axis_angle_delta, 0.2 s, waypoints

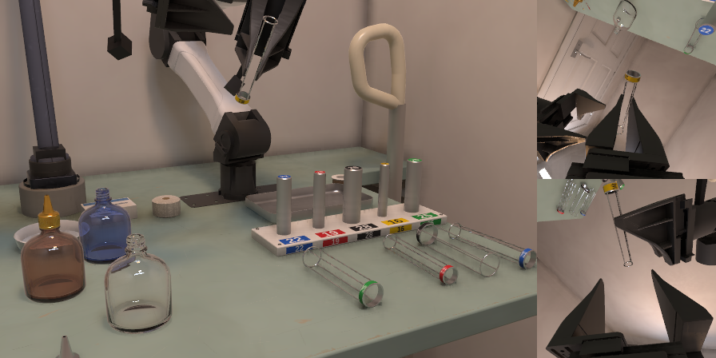R 305 175 305, 30 93 -21, -81 36 46, 75. L 276 226 233, 79 -52 -32, 42 84 -34, 13. Camera 954 -94 290, -86 44 -26, 45 89 0

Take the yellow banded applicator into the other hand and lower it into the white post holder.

right position: 0.0 0.2 0.1; rotation: 0.32 -0.05 0.95 0.1; gripper: 5.6
left position: 0.0 0.0 0.0; gripper: 1.2
